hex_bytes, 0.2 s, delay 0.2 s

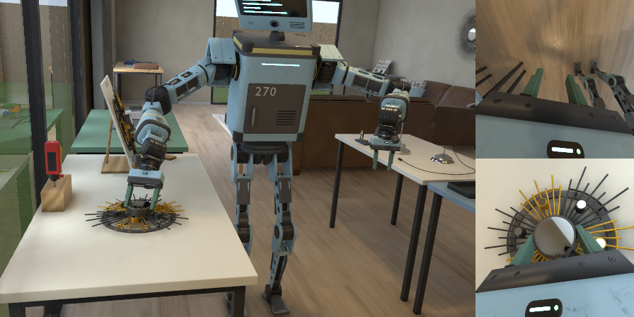R -293 557 1362, -10 76 -65, -99 1 16, 77. L 611 486 1729, 1 100 0, -99 1 14, 45. Base. Camera 598, 1 27 96, 100 -5 0

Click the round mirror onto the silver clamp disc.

800800800800800800176800800800800800800967800800800
